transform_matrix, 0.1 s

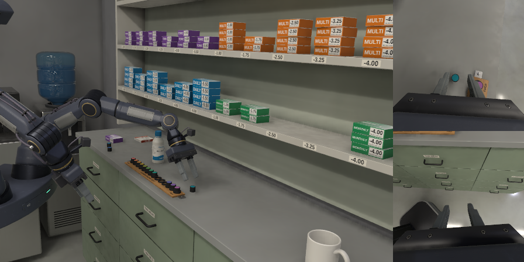R 489 -277 95, 32 38 -87, 76 -65 0, 42. L 761 51 62, 44 -36 -82, -63 -78 0, 42. Camera 941 -1275 548, -12 97 -23, 99 13 4
right matrix: 0.566 0.758 0.322 0.489 0.657 -0.652 0.379 -0.277 0.497 -0.003 -0.868 0.095; gripper: 0.042
left matrix: 0.639 -0.628 0.445 0.761 -0.514 -0.779 -0.360 0.051 0.572 0.001 -0.820 0.062; gripper: 0.042

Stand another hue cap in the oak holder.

right matrix: 0.567 0.758 0.323 0.489 0.657 -0.652 0.378 -0.277 0.497 -0.002 -0.868 0.095
left matrix: 0.639 -0.614 0.464 0.771 -0.498 -0.789 -0.359 0.053 0.587 -0.001 -0.810 0.052
